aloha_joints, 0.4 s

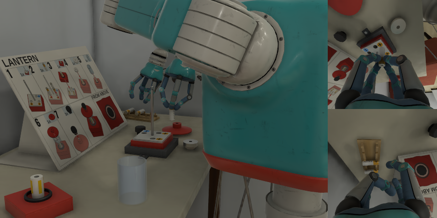R joints 61 32 -28 69 60 -91 -31, 621 -209 83, 22 26 -94, 43 84 33, 6, tips 0 23 85, 20 0 124, 0 43 123, -20 0 123. L joints 107 5 -85 77 -81 97 -54, 379 -56 122, 8 32 -94, -81 -53 -25, 10, tips 0 12 123, 13 0 123, 0 -12 123, -11 0 123. Torso joints 390. Base. Camera -231 739 357, 61 -76 -24, -78 -63 0
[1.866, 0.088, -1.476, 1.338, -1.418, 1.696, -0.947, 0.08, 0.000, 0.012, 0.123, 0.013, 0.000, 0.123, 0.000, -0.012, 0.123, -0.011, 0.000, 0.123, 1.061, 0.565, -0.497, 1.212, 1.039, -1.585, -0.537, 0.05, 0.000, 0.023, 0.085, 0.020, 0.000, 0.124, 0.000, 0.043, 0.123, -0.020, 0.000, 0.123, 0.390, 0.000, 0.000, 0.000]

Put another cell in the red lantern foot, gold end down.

[1.827, 0.083, -1.541, 1.302, -1.501, 1.663, -1.170, 0.00, 0.001, 0.002, 0.117, -0.002, 0.002, 0.115, 0.004, -0.002, 0.118, -0.002, 0.002, 0.118, 1.122, 0.593, -0.655, 1.251, 0.954, -1.579, -0.882, 0.05, 0.000, 0.023, 0.084, 0.020, 0.000, 0.124, 0.000, 0.043, 0.123, -0.020, 0.000, 0.123, 0.390, 0.000, 0.000, 0.000]
